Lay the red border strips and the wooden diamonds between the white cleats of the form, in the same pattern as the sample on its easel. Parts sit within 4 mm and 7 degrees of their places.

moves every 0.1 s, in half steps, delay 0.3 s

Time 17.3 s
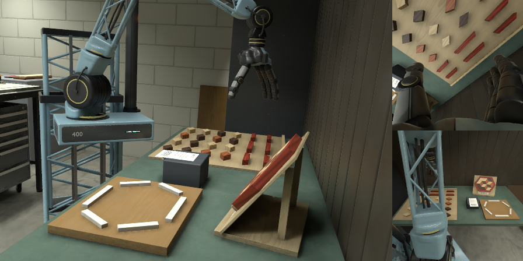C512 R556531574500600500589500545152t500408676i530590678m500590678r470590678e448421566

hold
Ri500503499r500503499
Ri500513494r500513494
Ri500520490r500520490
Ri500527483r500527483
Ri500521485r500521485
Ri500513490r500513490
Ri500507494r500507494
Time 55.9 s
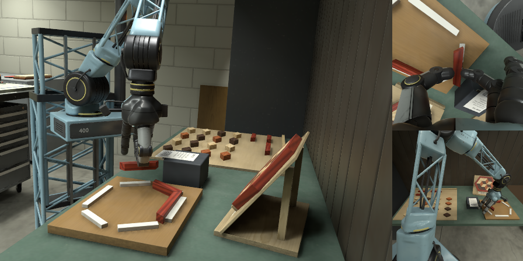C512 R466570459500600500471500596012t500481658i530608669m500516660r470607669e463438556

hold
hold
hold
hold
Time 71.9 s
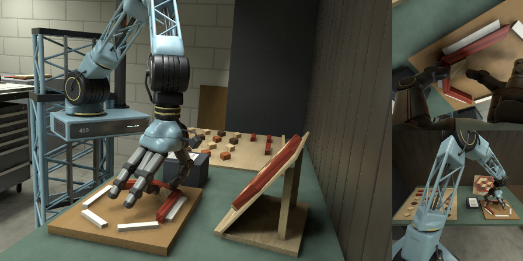C512 R486579443500600500430500429034t500471658i530623658m500527660r470623658e462446538

hold
R502484505
R504466515500502500500
R509452546500504500500
R517452576500506500500e489458570
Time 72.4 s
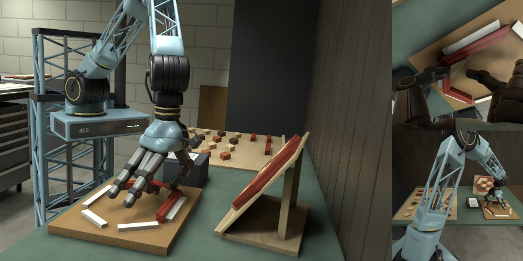C512 R486579443500600500430500429034t500470658i530624657m500527660r470625657e462445538

R524460604500510500500
R528472619502516501500
R529482626502518501500
R529486626502518501500
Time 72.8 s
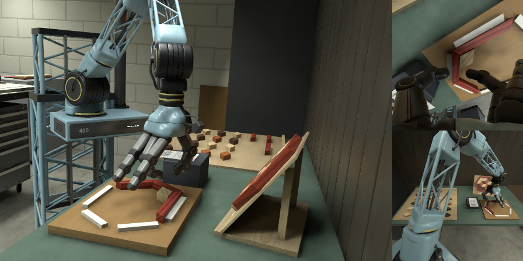C512 R488570452501600499428500431034t500470658i530624657m500527660r470625657e460439547

R531490627502518501500
R530494624501518503500
R532496625502516501500
R531496627502516501500
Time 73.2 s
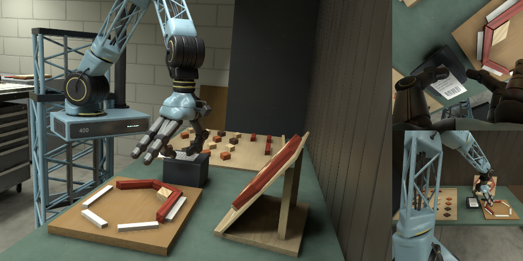C512 R496565481501600499419500441034t500470658i530624657m500527660r470625657e454428570

R529498626502518501500
R531500627502518501500e479486565
R531502627502518501500e480490561
R529504626502518501500e478492556
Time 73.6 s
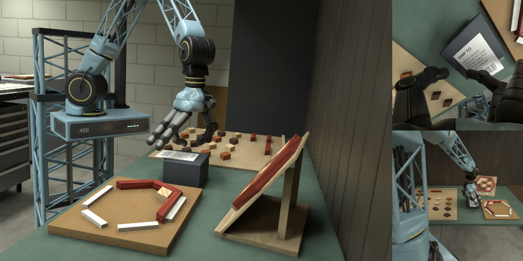C512 R503564507500600499412500452034t500470658i530624657m500527660r470625657e449423584

R530504624502518501500e480494552
R530506624502516501500e483496551
R529508626502516501500e488498550
R528512624503516499500e492500549
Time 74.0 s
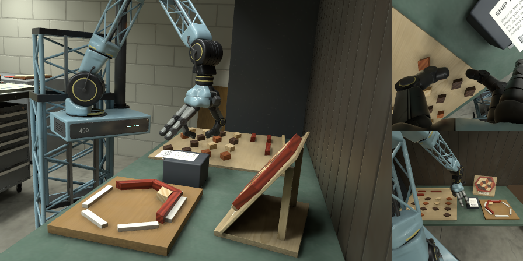C512 R509565531500600499407500464034t500470658i530624657m500527660r470625657e445422594

R527516616503514499500e498504547
R527522608502512501500
R521528587
R516532565501502498500
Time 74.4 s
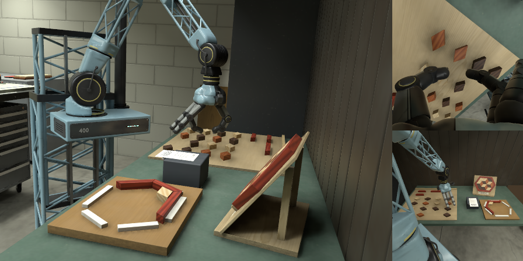C512 R517567560500600500403500477034t500470658i530624657m500527660r470625657e442422608

R508532535
R503526512
R500516500
hold
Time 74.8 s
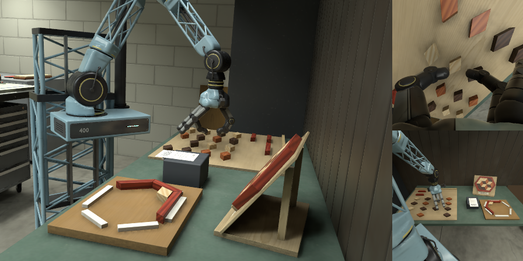C512 R521572576500600500402500481034t500470658i530624657m500527660r470625657e445424614

hold
hold
hold
R499512502500498500500
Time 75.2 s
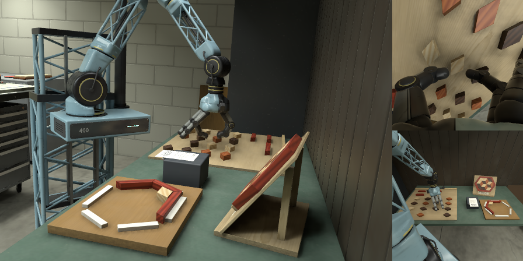C512 R521576578500600500402500481034t500470658i530624657m500527660r470625657e447425615

R498522504500496500500
R500528504500496500500
R498522504500496500500
R496518503
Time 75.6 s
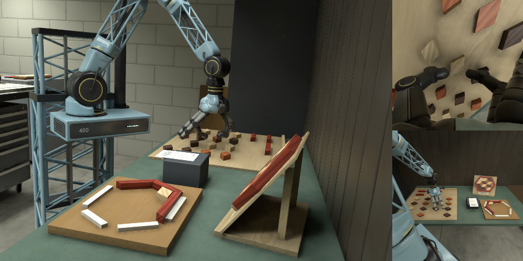C512 R521578578500600500402500480034t500470658i530624657m500527660r470625657e449426615

R499514502500498500500
hold
hold
hold
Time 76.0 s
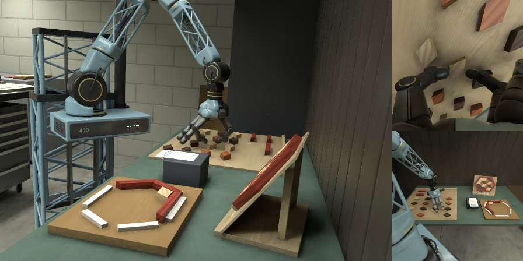C512 R521583579500600500402500478034t500470658i530624657m500527660r470625657e452428616

Rt500504500m500496500
Rt500505500m500495500
Rm500495500
Rt500503500m500495500
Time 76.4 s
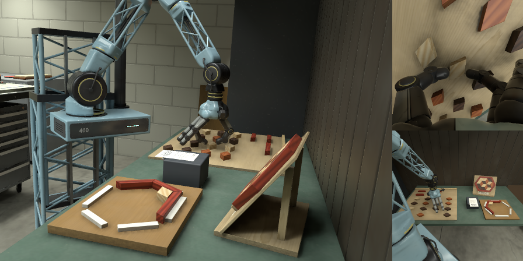C512 R521583579500600500403500478032t500471658i530624657m500527660r470625657e452428616

Rt500499499m500498499
Rt500500499i500495505m500496498r500497503
Ri500493506m500497498r500494505
Rt500503499i500493506m500497499r500493506
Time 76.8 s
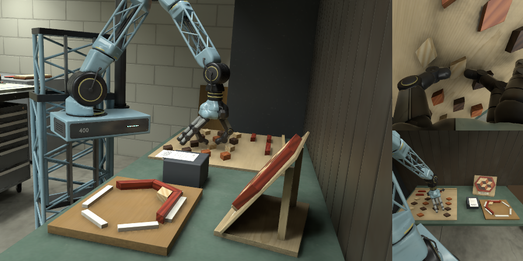C512 R521583579500600500403500478026t500474659i530624657m500523661r470625657e452428616

Ri500494505r500494504
Ri500495504r500495504
Ri500497502r500495504
R498490499i500499500r500494504
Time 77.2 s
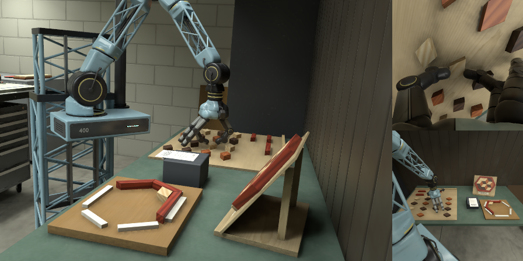C512 R521583579500600500403500478026t500473658i530617664m500522660r470617663e452428616

R498474499i500499501r500497502
R494452484500498500500i500496502
R487434457500496500500i500496502r500498501
R477432425500494500500i500499501
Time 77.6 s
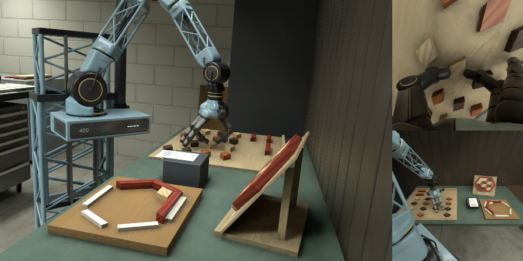C512 R521580579500600500403500478026t500473658i530614666m500523660r470611668e450427615

R468444399500488500500i500498501
R464462384499484502500
R461474376499484502500i500500499r500499501
R461482376499484502500i500499500
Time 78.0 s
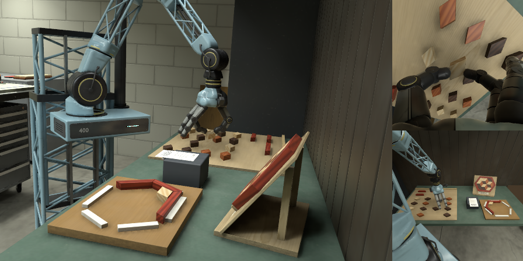C512 R517568568501600500403501474026t500473658i530612667m500523660r470609669e442422610

R461488376500482500500
R462492374500482500500
R462494374499484502500
R462496374497484501500
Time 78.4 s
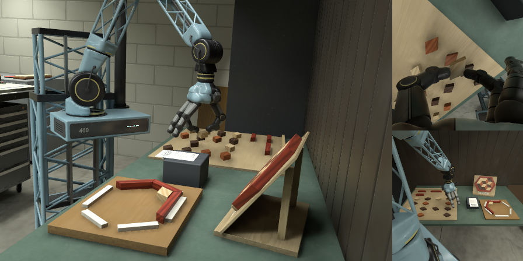C512 R509563542500600500407500462026t500473658i530608669m500523660r470608670e439419599

R461498376498482499500e528514454
R459500375498482499500e530516450
R461502376498482499500
R462504374499484502500
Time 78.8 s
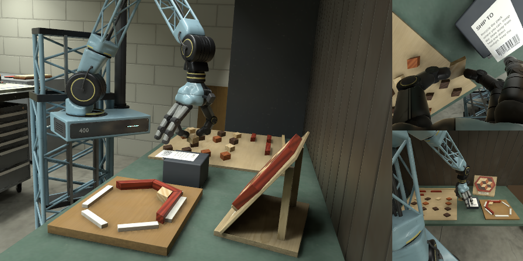C512 R500562516500600501413500450026t500473658i530608669m500523660r470608670e442421588

R462504374499484502500
R461506376498484499500
R458510377498482499500
R460514378498484499500
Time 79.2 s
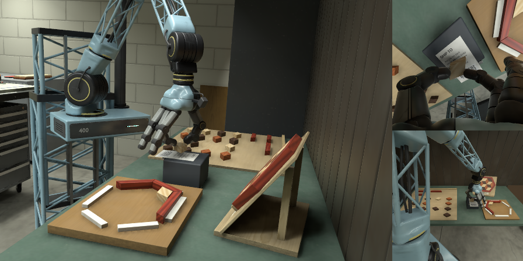C512 R491563489499600501421500439026t500473658i530608669m500523660r470608670e449425575

R465520386498488499500
R470524404498492499500
R477530425
R485534451498498499500
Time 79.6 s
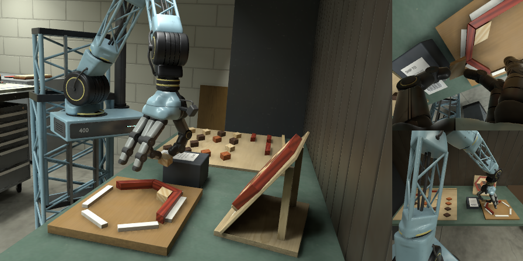C512 R482566461499600501429500429026t500473658i530608669m500523660r470608670e455433554

R492532479
R498522495
hold
hold
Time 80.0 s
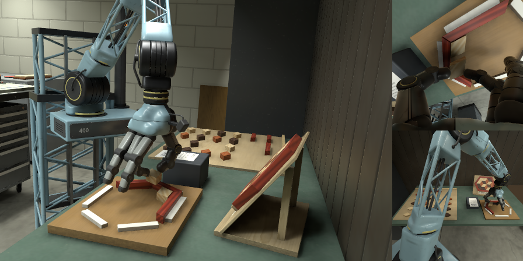C512 R478572450500600501431501427026t500473658i530608669m500523660r470608670e457438545

hold
hold
hold
hold
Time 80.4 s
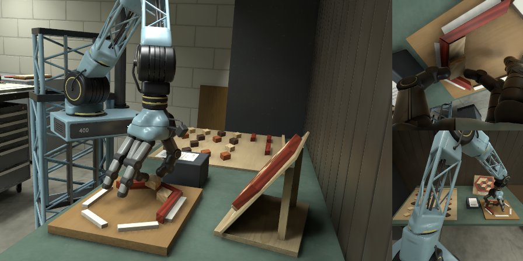C512 R478574450500600500431500428026t500473658i530608669m500523660r470608670e458439543

hold
R502502501
R502506501
R503508499500502500500
R501510498
R500510500
R501510503
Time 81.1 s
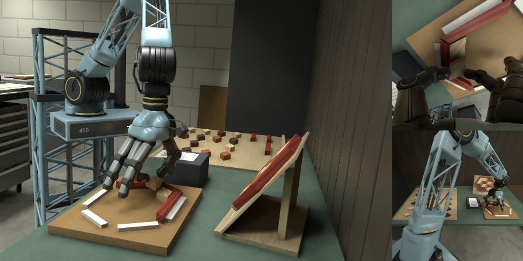C512 R478575450500600500431500428026t500473658i530608669m500523660r470608670e458440543

R503510504
R504512502
R504510502
R502508501
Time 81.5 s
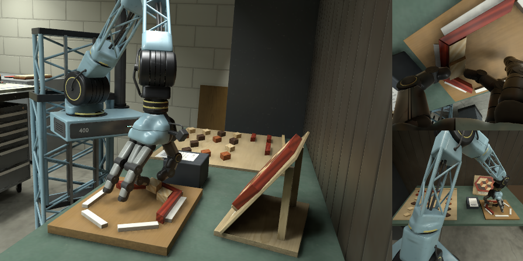C512 R478577450500600500430500428026t500473658i530608669m500523660r470608670e459440543

R499506502
hold
hold
R500500500
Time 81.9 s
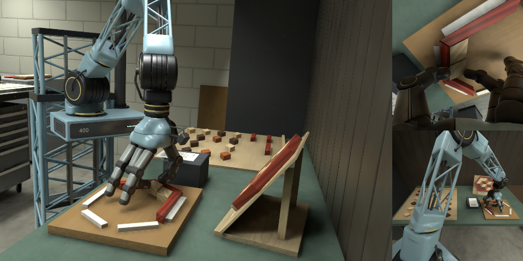C512 R479579450500600500430500428026t500473658i530608669m500523660r470608670e459441542

hold
Rt500501499m500498499
Rt500499500m500499500
Rm500501500
Rt500499500
Rt500498500m500502500
Rt500498500m500502500
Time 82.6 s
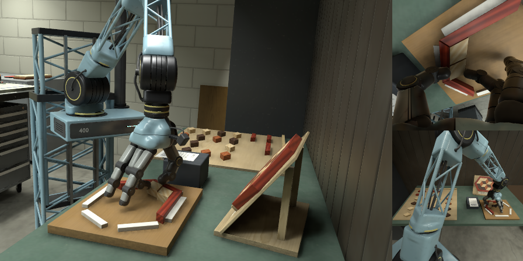C512 R479579450500600500430500428026t500473658i530608669m500523660r470608670e460441542

Rt500497500m500503500
Rt500497500m500503500
Ri500501499r500501499
Rt500499500i500509494r500509494
Rt500501500i500511493r500512491
Rt500501500i500510493r500512491
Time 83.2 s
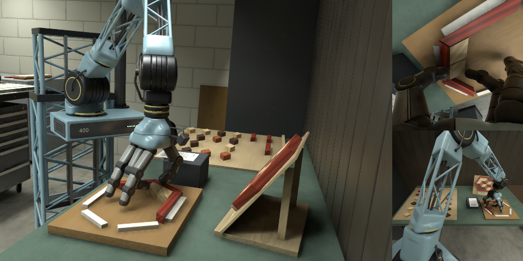C512 R479579450500600500430500428033t500470658i530608669m500527660r470608670e460441542

Ri500508494r500505496
Ri500506495r500508493
Ri500505496r500504496
R499490502
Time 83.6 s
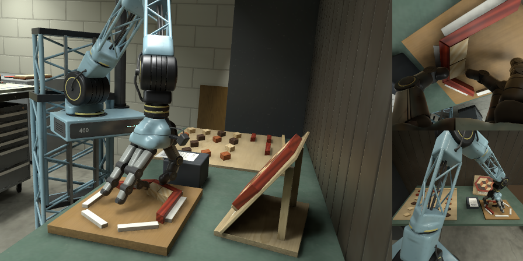C512 R479579450500600500430500428034t500470658i530620661m500527660r470620661e460441542

R500474504r500501499
R502458523500502500500
R508450554500506500500e485464557
R513452586500512500500e481456579
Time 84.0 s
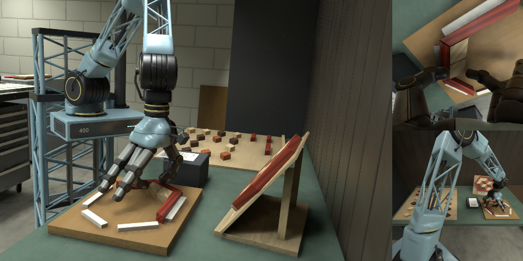C512 R479577450500600500430500428034t500470658i530625657m500527660r470624658e459440543

R518460608500516500500
R518474619502520501500
R518482623502522501500
R518490623502522501500
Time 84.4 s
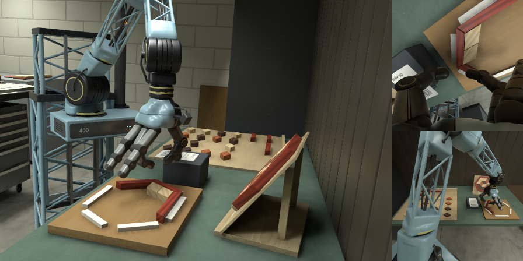C512 R482567466500600500425500434034t500470658i530625657m500527660r470625657e454431558

R519494621502520501500
R518498619502520501500
R518500619501520503500e451472552
R518500619502520501500
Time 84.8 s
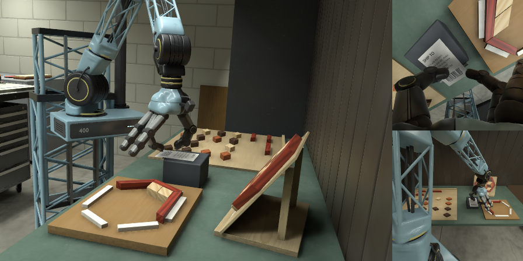C512 R486564492501600500415500447034t500470658i530625657m500527660r470625657e446424575

R519502621500520500500
R519506624500522500500
R519510626502522501500
R518512619503520499500
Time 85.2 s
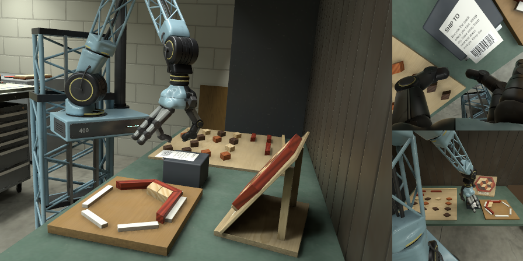C512 R490565517500600499408500460034t500470658i530625657m500527660r470625657e436418586

R516518611502516501500
R514524597502512501500
R512534574502508501500
R507536547
